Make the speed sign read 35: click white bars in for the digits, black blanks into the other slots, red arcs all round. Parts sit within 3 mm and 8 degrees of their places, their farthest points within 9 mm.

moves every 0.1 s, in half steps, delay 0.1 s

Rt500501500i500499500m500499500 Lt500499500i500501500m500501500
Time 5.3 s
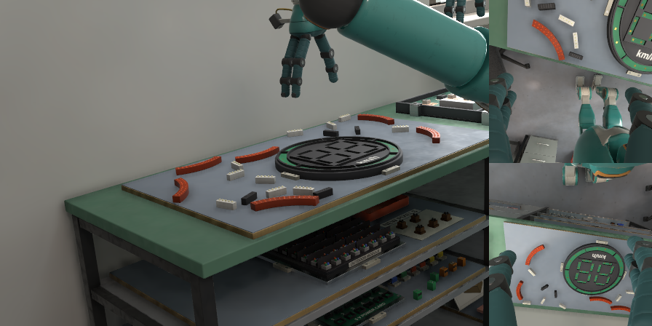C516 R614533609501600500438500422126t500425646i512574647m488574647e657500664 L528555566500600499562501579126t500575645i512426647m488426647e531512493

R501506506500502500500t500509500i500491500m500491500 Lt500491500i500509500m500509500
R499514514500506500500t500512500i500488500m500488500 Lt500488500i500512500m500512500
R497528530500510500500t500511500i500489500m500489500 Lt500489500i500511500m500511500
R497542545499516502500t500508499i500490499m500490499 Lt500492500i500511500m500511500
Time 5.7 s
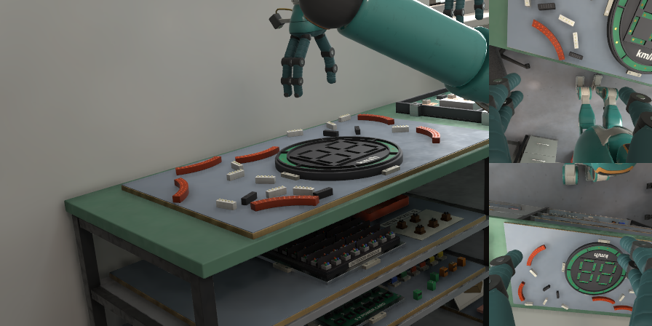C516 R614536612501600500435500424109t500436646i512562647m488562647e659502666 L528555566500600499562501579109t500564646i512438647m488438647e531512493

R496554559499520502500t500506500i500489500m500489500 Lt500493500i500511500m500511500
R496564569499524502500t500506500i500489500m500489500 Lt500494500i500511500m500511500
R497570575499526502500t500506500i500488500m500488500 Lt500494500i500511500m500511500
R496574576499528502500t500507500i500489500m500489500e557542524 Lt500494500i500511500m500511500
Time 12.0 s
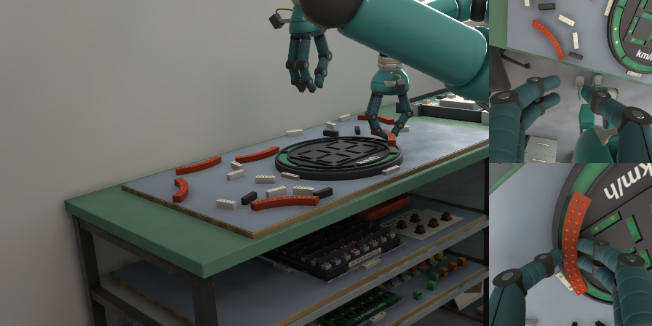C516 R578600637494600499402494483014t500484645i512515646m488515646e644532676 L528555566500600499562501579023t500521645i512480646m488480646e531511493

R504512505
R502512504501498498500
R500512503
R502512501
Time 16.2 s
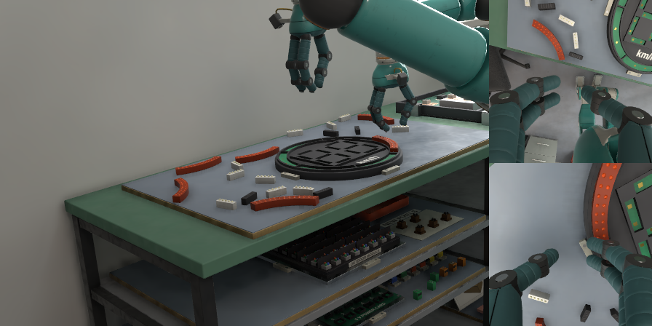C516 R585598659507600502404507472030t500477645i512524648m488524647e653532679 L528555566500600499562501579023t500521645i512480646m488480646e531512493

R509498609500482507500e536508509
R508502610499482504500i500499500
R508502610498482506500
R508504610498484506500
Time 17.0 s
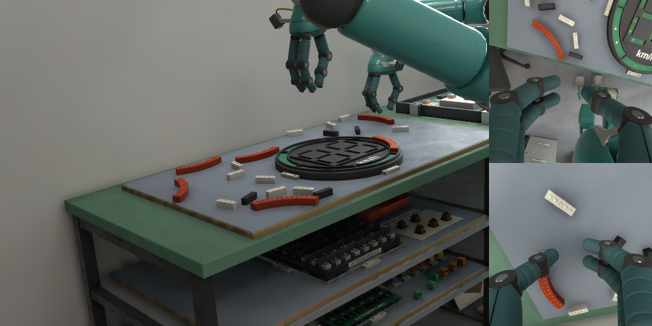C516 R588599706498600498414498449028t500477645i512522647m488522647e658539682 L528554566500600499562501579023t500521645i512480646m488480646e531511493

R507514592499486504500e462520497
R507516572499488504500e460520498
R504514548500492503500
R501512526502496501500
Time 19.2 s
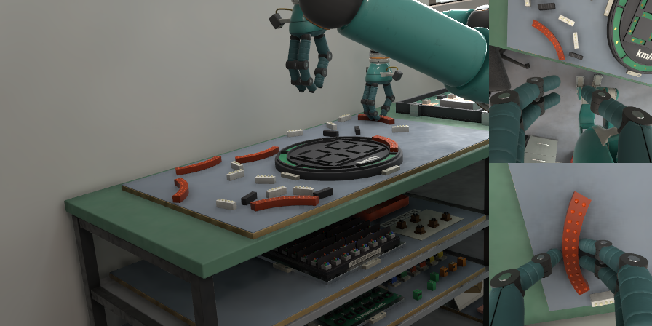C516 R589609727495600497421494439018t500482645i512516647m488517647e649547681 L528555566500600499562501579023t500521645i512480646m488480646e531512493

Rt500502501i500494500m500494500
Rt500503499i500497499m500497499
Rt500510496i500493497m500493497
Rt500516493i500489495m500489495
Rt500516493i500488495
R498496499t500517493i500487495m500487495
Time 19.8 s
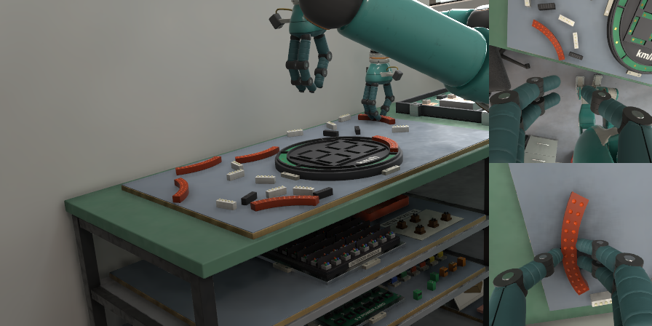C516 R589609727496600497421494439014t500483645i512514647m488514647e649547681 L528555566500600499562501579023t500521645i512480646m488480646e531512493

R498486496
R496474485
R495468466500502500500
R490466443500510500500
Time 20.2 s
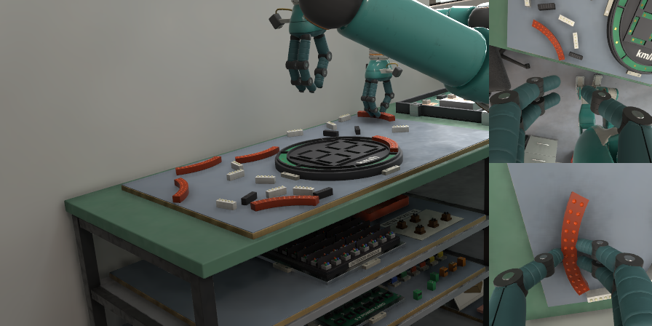C516 R589605724495600497421494439013t500484645i512514647m488514647e650545681 L528555566500600499562501579023t500521645i512480646m488480646e531512493

R485468422500524500500
R482472410498534499500e536470499
R483480405498538499500e527470497
R482484403498538499500
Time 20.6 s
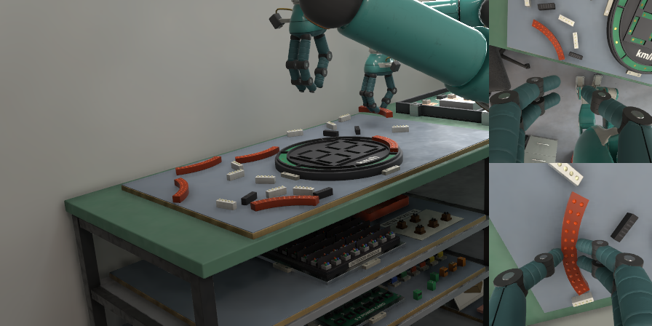C516 R585599705495600498409494459013t500484645i512514647m488514647e659538681 L528555566500600499562501579023t500521645i512480646m488480646e531511493

R482488403498538499500
R483490405497538500500
R482492403497536500500
R482494403498536499500e485482494
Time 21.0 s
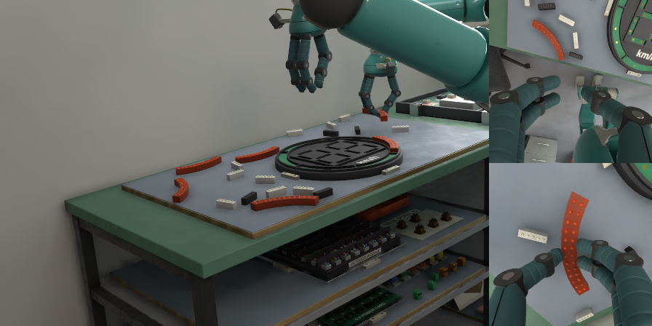C516 R582597683494600499401494485013t500484645i512514647m488514647e659535681 L528555566500600499562501579023t500521645i512480646m488480646e531512493

R481496404500538500500
R481496404500538500500
R482498403497538500500
R482500403497538500500
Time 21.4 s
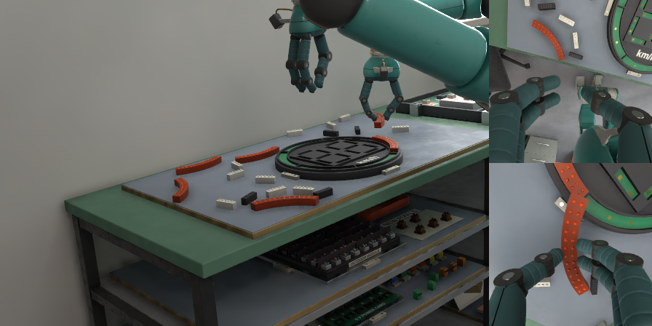C516 R578596662494600501401494513013t500484645i512514647m488514647e653532679 L528555566500600499562501579023t500521645i512480646m488480646e531511493

R482500403498538499500e455484484
R482500403498538499500
R482502403498538499500
R481502404500536500500
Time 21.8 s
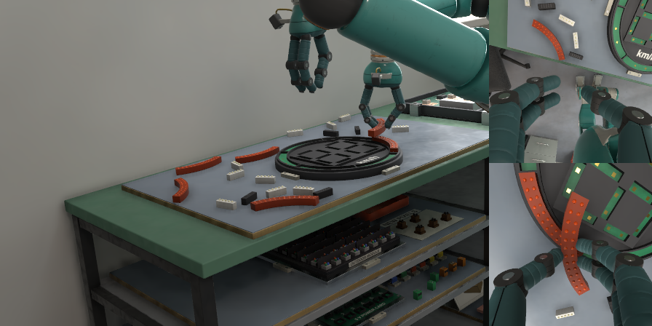C516 R574597641495600503408494540013t500484645i512514647m488514647e642529675 L528555566500600499562501579023t500521645i512480646m488480646e531512493

R481504404499536502500
R482506403497538500500e437486464
R481506401498538499500e432484455
R484508411498534499500
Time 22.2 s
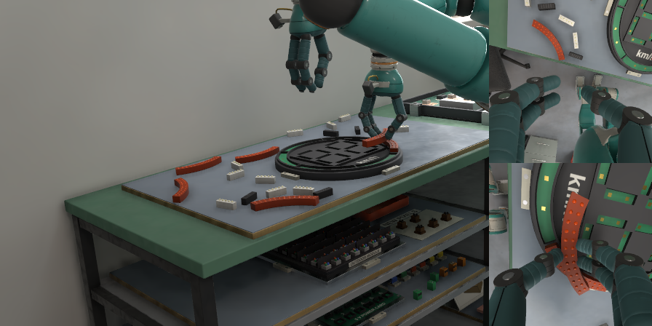C516 R571598620496600504423494563013t500484645i512514647m488514647e628526666 L528555566500600499562501579023t500521645i512480646m488480646e531511493

R487510426500530500500
R489506447499522502500
R494508468499514502500
R497506483
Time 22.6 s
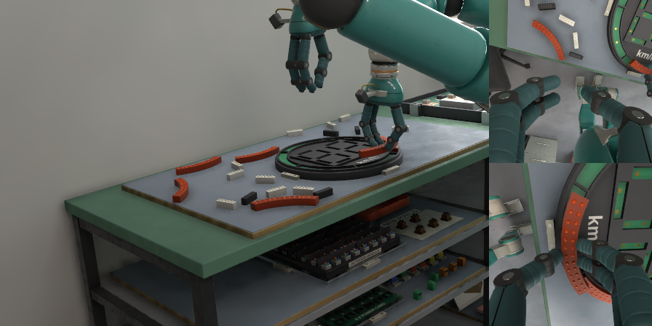C516 R568599608496600505434494575013t500484645i512514647m488514647e620526659 L528555566500600499562501579023t500521645i512480646m488480646e531512493

R500504493498502499500
R500500497
R500500500500500500500
hold
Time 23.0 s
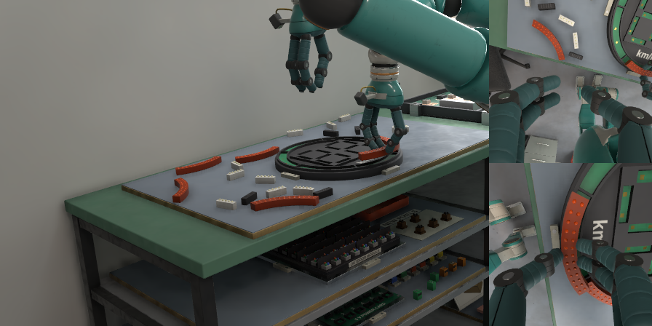C516 R568600607496600504435494576013t500484645i512514647m488514647e619526659 L528555566500600499562501579023t500521645i512480646m488480646e531512493

hold
R496502502501502498500
R492504504501504498500
R493508502501504498500
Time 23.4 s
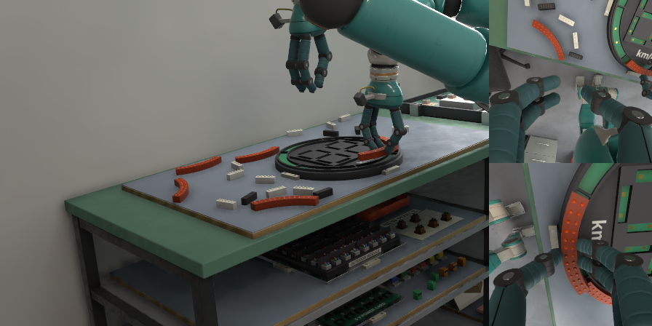C516 R568600607497600505436494577013t500484645i512514647m488514647e618527658 L528555566500600499562501579023t500521645i512480646m488480646e531512493

R496512502501504498500
R499512502
R499512502
R500512500
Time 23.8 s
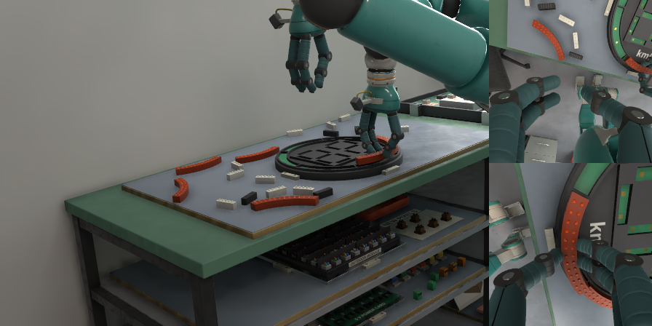C516 R567603608498600506437494578013t500484645i512514647m488514647e617528658 L528555566500600499562501579023t500521645i512480646m488480646e531512493

R500512500
hold
hold
hold
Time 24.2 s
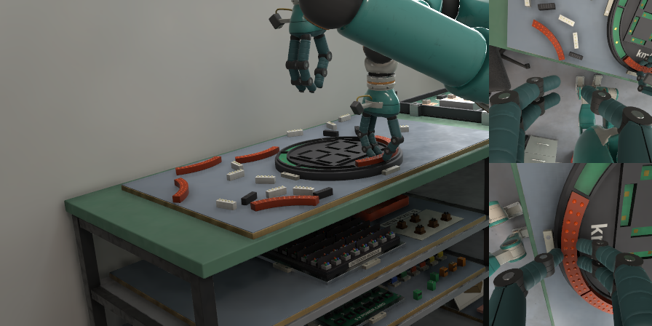C516 R567604608498600506437494578015t500483646i512514647m488515647e617529658 L528555566500600499562501579023t500521645i512480646m488480646e531512493

Rt500509497i500493498m500493498
Rt500499500i500499500m500499500
Rt500499500i500501500m500501500
Rt500498500i500503500m500503500
Rt500497500i500504500m500504500
Rt500496500i500504500m500504500
Rt500498500i500504500
hold
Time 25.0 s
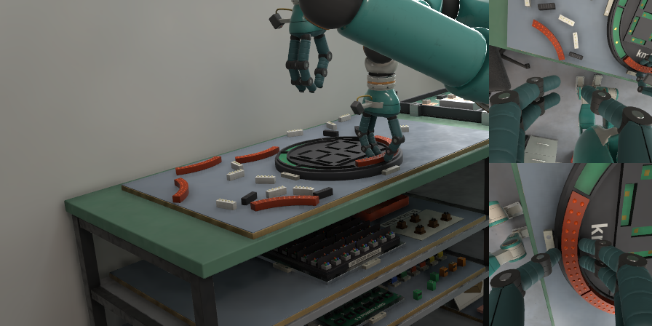C516 R567604608498600506437494578023t500479646i512519647m488519647e617529658 L528555566500600499562501579023t500521645i512480646m488480646e531512493

hold
hold
R500492500498500499500
R500482500495498496500i500500499
R504476495490498493500
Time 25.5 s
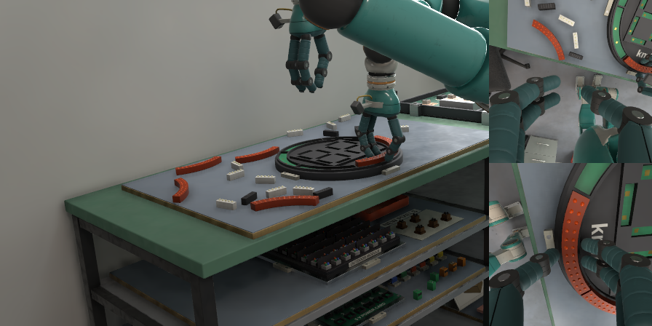C516 R567603608499600505437495578025t500478646i512521647m488520647e617529659 L528555566500600499562501579023t500521645i512480646m488480646e531512493

R512478487486498489500
R516486482487498488500e503498502
R512498484489498492500
R506506489494498495500
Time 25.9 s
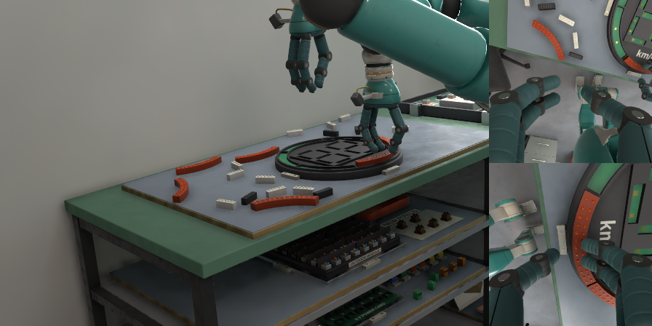C516 R570600605506600496436507577025t500478646i512520646m488520647e618529659 L528555566500600499562501579023t500521645i512480646m488480646e531512493

R502512497
R500516500
R502520501
R503524500m500501500
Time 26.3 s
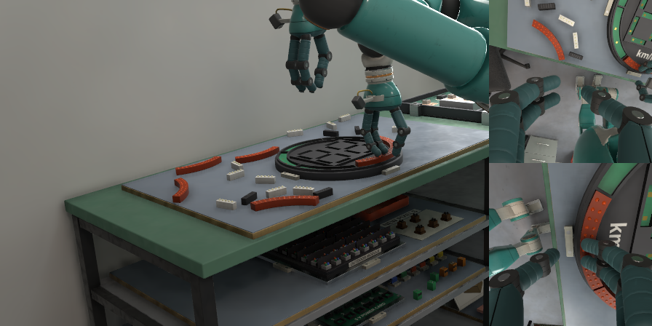C516 R570602604507600494436509576024t500478646i512520646m488519646e618530659 L528555566500600499562501579023t500521645i512480646m488480646e531512493

R503530500i500501501m500502501
R504532498
Ri500503503m500504503
R506530495m500506504
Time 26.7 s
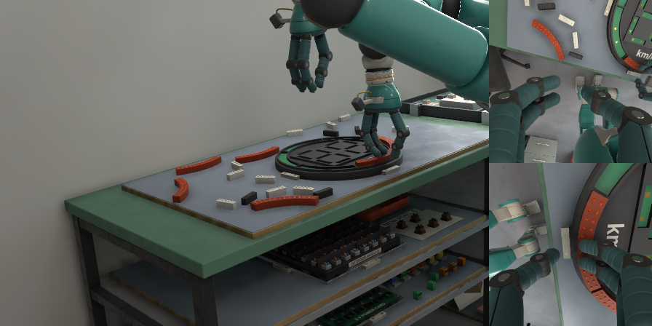C516 R570603605505600495436507576022t500478646i512517644m488517644e618530660 L528555566500600499562501579023t500521645i512480646m488480646e531512493

Ri500505504
Ri500506504m500507504
R506518495t500502499i500504503m500505503
R506498495t500508497i500500501m500500501
R510484510498502496500t500513495i500494499m500495499
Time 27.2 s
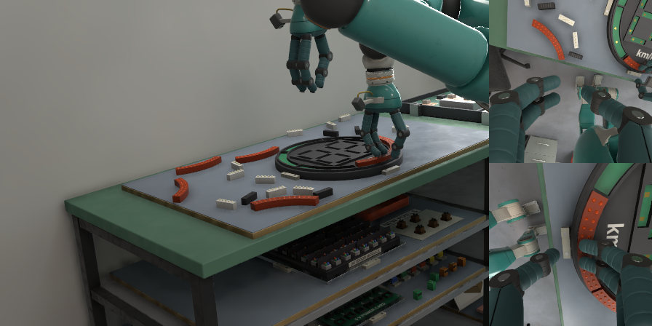C516 R570602604506600495436507576022t500479645i512519645m488519646e618530659 L528555566500600499562501579023t500521645i512480646m488480646e531512493

R514478535498508499500t500515495i500489497m500489497
R520478560502516501500
R525486581503522502500t500490504i500504502m500504502e560488540
R527492592503526502500t500487505e571488542
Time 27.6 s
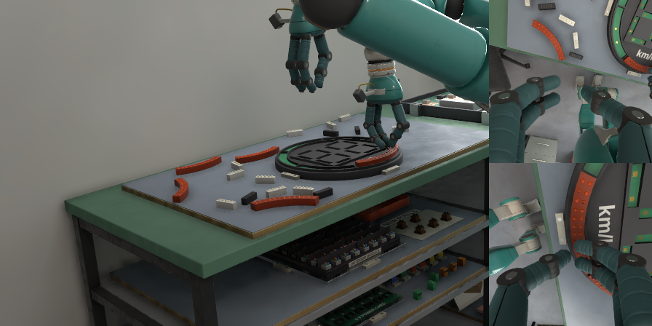C516 R573598613505600495442507581000t500494640i512510643m488510644e627528666 L528554566500600499562501579023t500521645i512480646m488480646e531512493

R530496594503528502500e575492540
R530500594503528502500e573500536
R530500594504526501500e570498529
R529500596506526502500
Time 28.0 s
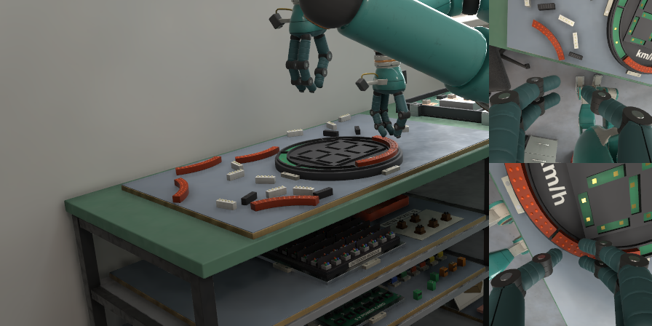C516 R579597634502600496460505592019t500481645i512518646m488517646e643527674 L528555566500600499562501579023t500521645i512480646m488480646e531512493

R527500595506528502500
R528502593504528501500
R528504593504526501500
R530506594506526502500
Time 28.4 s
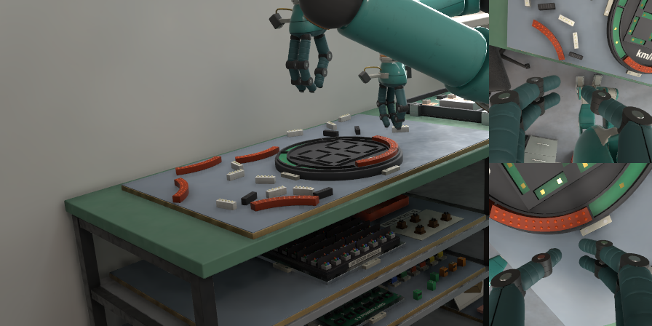C516 R585597654501600499480501598020t500481645i512518646m488518646e656529679 L528555566500600499562501579023t500521645i512480646m488480646e531512493

R530506594506526502500
R528506593506528499500e541502505
R528510593506528499500e535502503
R524510585504524501500e530504503
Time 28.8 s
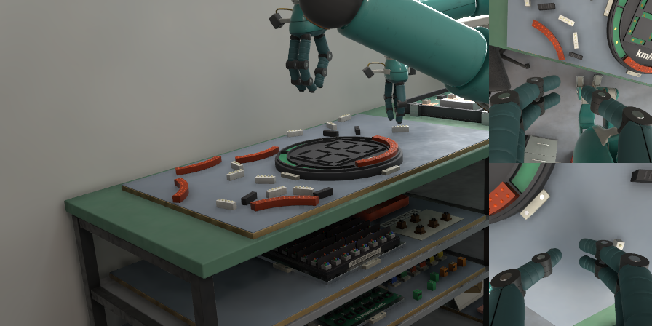C516 R592599675500600503500497600020t500481645i512518646m488518646e666530680 L528554566500600499562501579023t500521645i512480646m488480646e531511493

R522512571504520501500
R516512549504516501500
R509512529503510500500
R504510515
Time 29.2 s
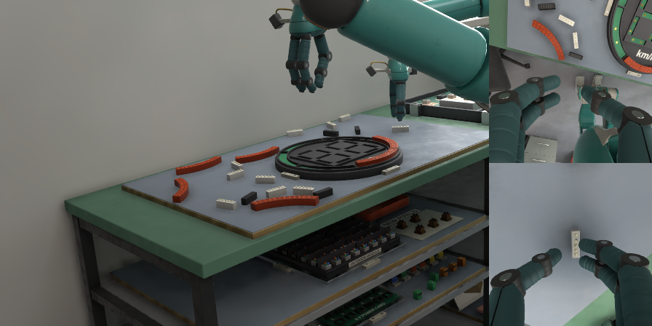C516 R596602688500600505514495599020t500481645i512518646m488518646e669531681 L528555566500600499562501579023t500521645i512480646m488480646e531512493

hold
hold
hold
hold
R500508497
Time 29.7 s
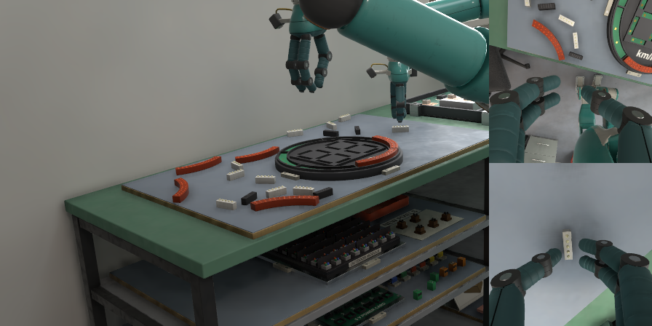C516 R596602689501600506514494599020t500481645i512518646m488518646e669532681 L528555566500600499562501579023t500521645i512480646m488480646e531512493

R501516496
R501520496
R500522497
R501522498
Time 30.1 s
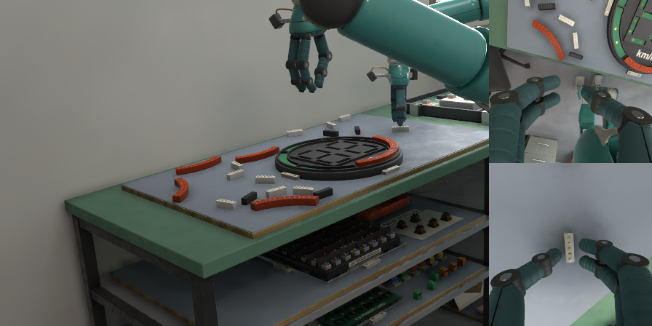C516 R596606689501600506514494599020t500481645i512518646m488518646e668533681 L528555566500600499562501579023t500521645i512480646m488480646e531512493

R500518500
R500510500
R500504500
hold
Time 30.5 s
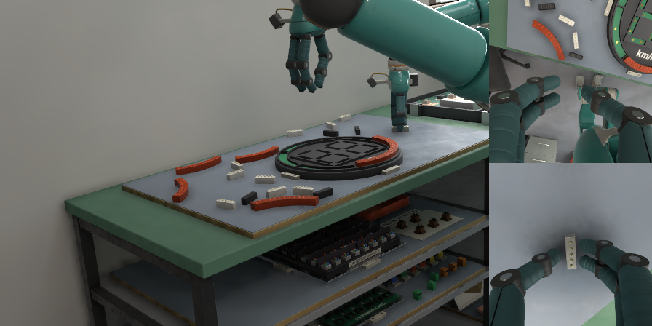C516 R596609689501600506514494599020t500481645i512518646m488518646e668534682 L528555566500600499562501579023t500521645i512480646m488480646e531512493

hold
Rt500505500i500496500m500496500
hold
Rt500505500i500495500m500495500
Rt500505500i500495500m500495500
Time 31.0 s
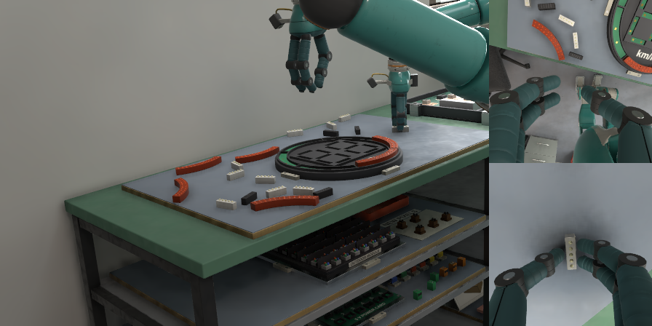C516 R596609689501600506514494599012t500485645i512514646m488514646e668534682 L528555566500600499562501579023t500521645i512480646m488480646e531512493

Rt500505500i500495500m500495500
Rt500501500i500499500m500499500
Rt500506497i500496498m500496498
Rt500512494i500491496m500491496
Rt500516492i500488495m500488495
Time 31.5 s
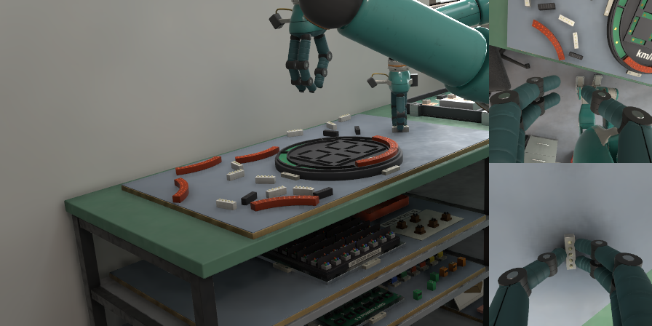C516 R596609689501600506514494599008t500488645i512512646m488512647e668534682 L528555566500600499562501579023t500521645i512480646m488480646e531512493

Rm500488495
R500494500i500487495m500487495
R500486497
R494474488500498500500
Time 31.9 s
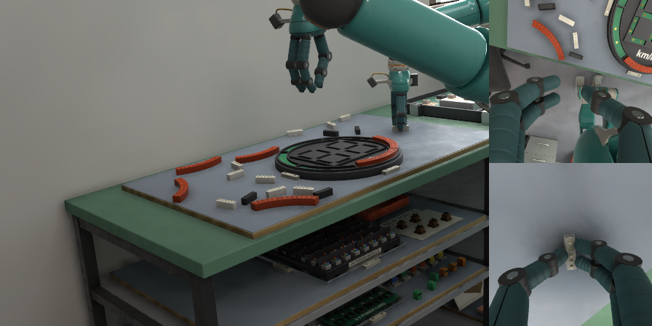C516 R596608688501600506514494599006t500488645i512512646m488512646e668533681 L528555566500600499562501579023t500521645i512480646m488480646e531512493

R486464475500494500500
R474460454500486500500
R464464431500474500500e469476492
R457470416500466500500
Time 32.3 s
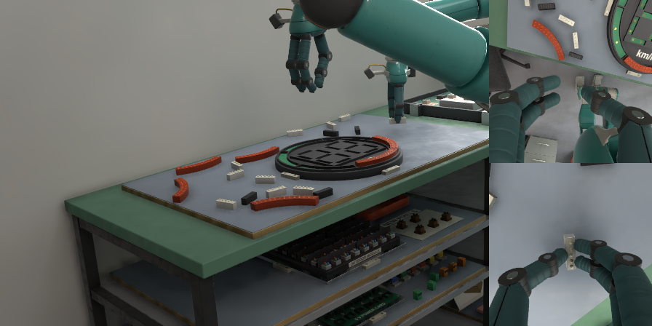C516 R591600679500600506503494600006t500488645i512512646m488512646e665530680 L528555566500600499562501579023t500521645i512480646m488480646e531512493

R455478412500462500500
R454488411500462500500
R452492410500464500500
R452496410500464500500
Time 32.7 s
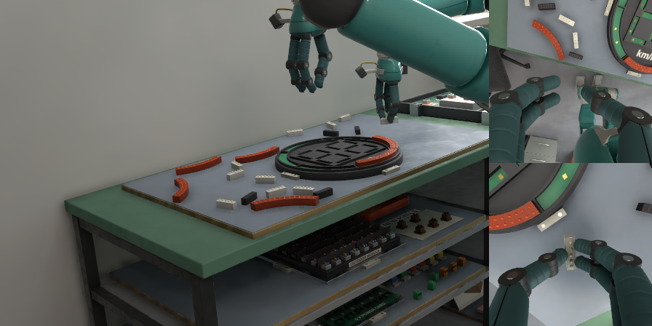C516 R581596660498600506476494597006t500488645i512512646m488512646e653528678 L528555566500600499562501579023t500521645i512480646m488480646e531512493

R455498410500462500500e434492479
R455502410498462499500e430492473
R454506411498464499500e431498472
R458510419499468502500e434506471
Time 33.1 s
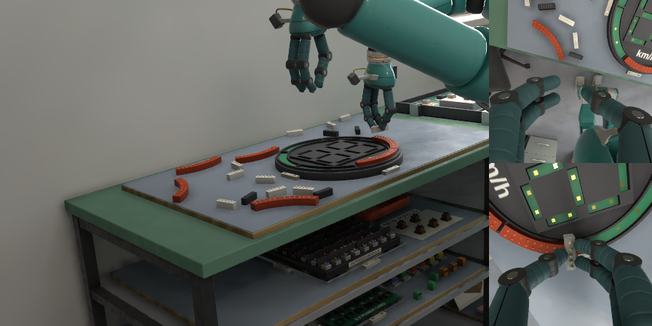C516 R571597640498600505450495586006t500488645i512512646m488512646e637527672 L528555566500600499562501579023t500521645i512480646m488480646e531512493

R464510434499472502500e449504475
R476510452500480500500e460508480
R484512471500486500500e475506487
R491508486499492502500e488504493
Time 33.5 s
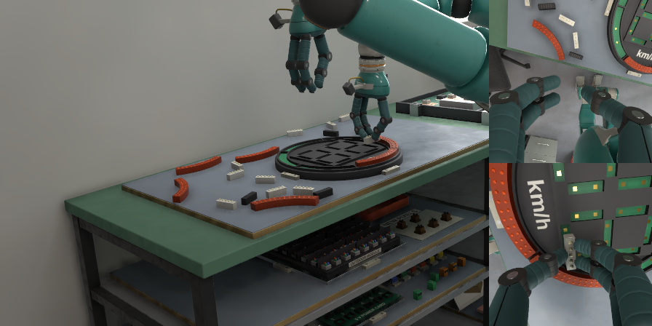C516 R566599629497600505436494577006t500488645i512512646m488512646e628528667 L528555566500600499562501579023t500521645i512480646m488480646e531512493

R498504493
hold
hold
hold
R502510501500502503500
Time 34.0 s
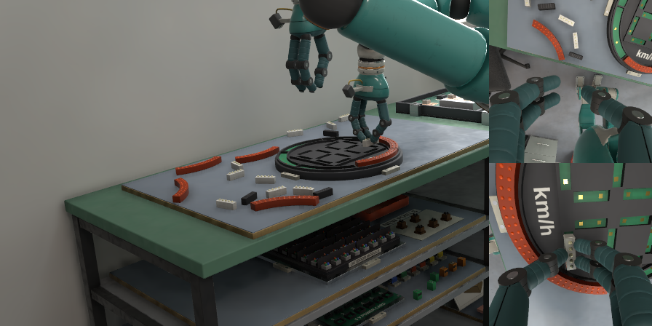C516 R565599628496600504435494576006t500488645i512512646m488512646e628529667 L528555566500600499562501579023t500521645i512480646m488480646e531512493

R503518502502502504500
R503518502
R502514501502500501500
R500512500
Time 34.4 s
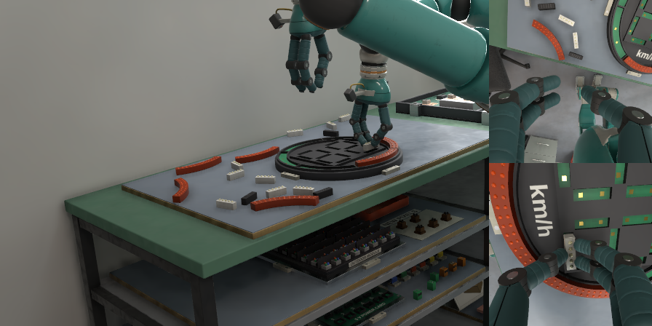C516 R566603628494600505436492577006t500488645i512512646m488512646e628530668 L528555566500600499562501579023t500521645i512480646m488480646e531512493

R500510500
hold
hold
hold
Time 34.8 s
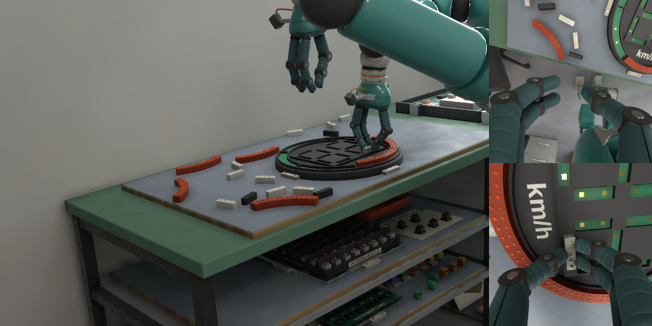C516 R566604628494600506436492577006t500488645i512512646m488512646e628531668 L528555566500600499562501579023t500521645i512480646m488480646e531512493

Rt500507497i500493497m500493497
Rt500501500i500499500m500499500
Rt500499500i500502500m500502500
R500500500t500498500i500503500m500503500
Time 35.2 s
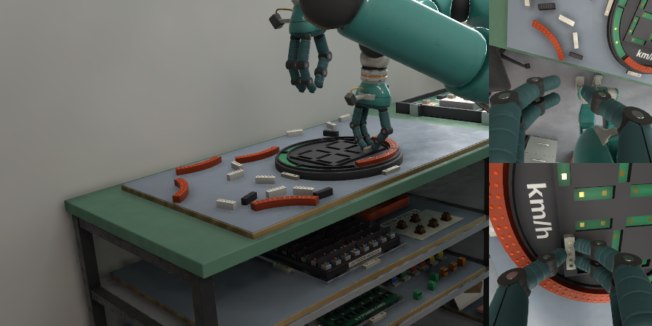C516 R566604628494600506436492577009t500487645i512513647m488513647e628531668 L528555566500600499562501579023t500521645i512480646m488480646e531512493

Rt500497500i500504500m500504500
hold
hold
Rt500498500
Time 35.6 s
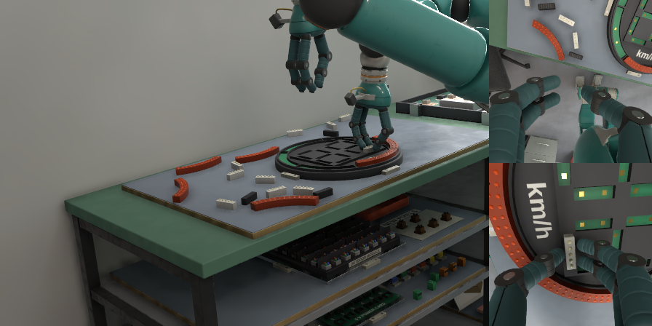C516 R566604628494600506436492577017t500483646i512517647m488517647e628531668 L528555566500600499562501579023t500521645i512480646m488480646e531512493

Ri500501500m500501500
hold
R500494500497500498500t500499500
R500482500495500494500
R502476497490500490500
R507480488486498485500
